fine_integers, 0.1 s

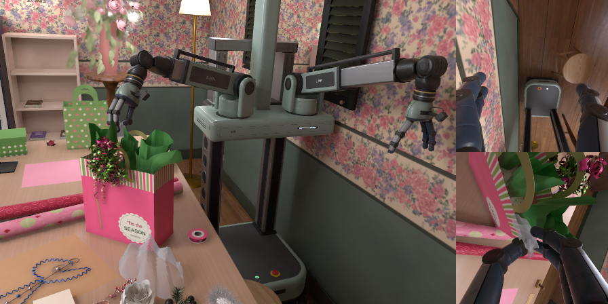R 312 -672 1082, 45 -39 -80, 48 -65 59, 0, tips 0 -5 147, 12 6 147, -12 6 147. L 682 169 1095, 0 0 -100, 0 -100 0, 126, tips 0 75 145, 12 -74 147, -12 -74 147. Camera 1456 -743 1441, -87 35 -36, 35 94 6
31194,-67167,108213,24022,8512,4175,0,0,-476,14669,1152,575,14748,-1152,580,14738,68201,16948,109476,-31403,-7,-11,12610,0,7516,14544,1151,-7410,14652,-1152,-7410,14652

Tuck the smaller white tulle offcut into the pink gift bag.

32693,-68051,106211,24055,8404,4144,0,0,962,13948,1152,-563,14224,-1152,-527,14225,68212,16930,109472,-31407,-6,-7,12610,0,7516,14544,1151,-7410,14652,-1152,-7410,14652
